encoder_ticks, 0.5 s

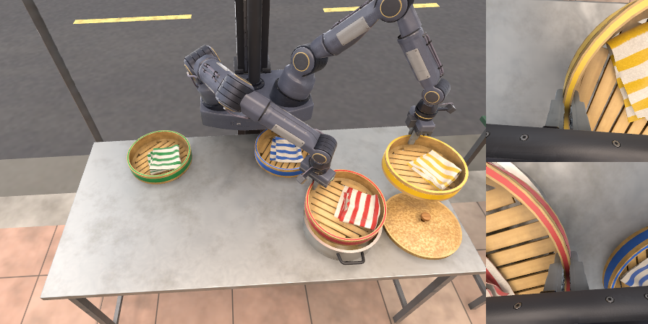R joints -24 82 29 59 136 -68 107, 463 175 856, -13 3 -99, -72 -69 7, 6. L joints 43 27 -12 94 -9 43 39, 321 565 911, 0 0 -100, 100 -6 0, 6. Torso joints 565. Base. Camera 1144 -93 1796, -65 2 -76, 6 100 -2
1773,2981,2376,2715,3600,1279,3269,6,2539,2358,1909,3116,1942,2541,2494,6,565,0,0,2048

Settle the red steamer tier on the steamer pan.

1771,2967,2378,2721,3597,1271,3262,2,2542,2354,1912,3120,1947,2536,2489,0,565,0,0,2048
